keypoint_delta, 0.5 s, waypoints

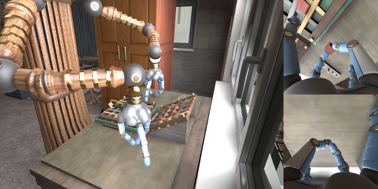R -30 443 572, 0 100 0, 94 1 35, 0, tips 0 -9 178, 131 0 169, 0 8 178, -131 0 169. L 80 432 1073, 0 100 0, -87 0 49, 20, tips 0 20 177, 116 0 177, 1 -20 177, -117 0 177. Base. Camera 531, 0 38 93, 100 1 0

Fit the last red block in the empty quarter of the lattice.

R500500500t500503499i500500500m500497498r500500500 L349501379514500492486500503t500477485i500500500m497533477r500500500
